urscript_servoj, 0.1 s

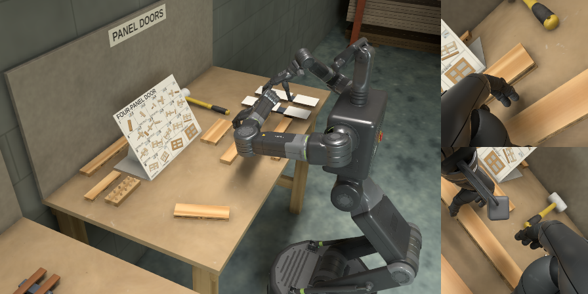R joints 51 60 -20 131 71 -96 31, 400 -255 151, 0 0 -100, 94 34 0, 96, tips 15 -12 123, 21 106 124, 4 106 125, -13 107 122, -28 104 102. L joints 82 3 -84 93 42 -93 85, 484 -97 39, 0 0 -100, -100 1 0, 66, tips 15 -6 124, 24 -87 126, 6 -87 125, -10 -41 66, -21 -39 60. Torso joints 270. Base. Camera -135 1474 1100, 35 -74 -57, -90 -44 1
servoj([0.8870, 1.0408, -0.3547, 2.2813, 1.2457, -1.6713, 0.5466]) # right
rq_move(0) # right
set_thumb([0.015, -0.012, 0.123]) # right
set_index([0.021, 0.106, 0.124]) # right
set_middle([0.004, 0.106, 0.125]) # right
set_ring([-0.013, 0.107, 0.122]) # right
set_little([-0.028, 0.104, 0.102]) # right
servoj([1.4322, 0.0564, -1.4600, 1.6166, 0.7318, -1.6284, 1.4780]) # left
rq_move(80) # left
set_thumb([0.015, -0.006, 0.124]) # left
set_index([0.024, -0.087, 0.126]) # left
set_middle([0.006, -0.087, 0.125]) # left
set_ring([-0.010, -0.041, 0.066]) # left
set_little([-0.021, -0.039, 0.060]) # left
set_torso([0.270])
set_base([0.000, 0.000, 0.0000])

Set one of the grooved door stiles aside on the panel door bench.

servoj([1.4062, 0.0571, -1.4785, 1.6114, 0.7045, -1.6082, 1.4868]) # left
set_base([0.000, 0.000, -0.0001])
